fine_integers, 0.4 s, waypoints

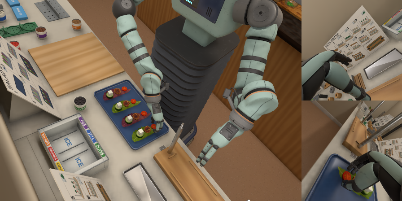R 405 155 30, 0 0 -100, 45 89 0, 25, tips 12 21 104, 18 59 105, 3 58 105. L 506 403 285, 0 0 -100, -100 0 0, 81, tips 13 10 103, 18 -89 104, 3 -90 105. Base. Camera 963 445 908, -55 -34 -76, -68 71 17
40542,15498,3030,7190,30542,-3,2516,1169,2069,10418,1753,5874,10515,318,5817,10500,50626,40283,28535,22192,-22200,-18,8060,1273,1032,10332,1781,-8903,10426,343,-8952,10525,0,0,0

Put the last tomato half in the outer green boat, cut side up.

40475,15487,5318,7210,30542,2,2798,1274,1899,10419,1750,5895,10514,319,5970,10498,50630,40277,28541,22194,-22201,-33,8060,1273,1032,10331,1781,-8903,10426,342,-8952,10525,10,6,0
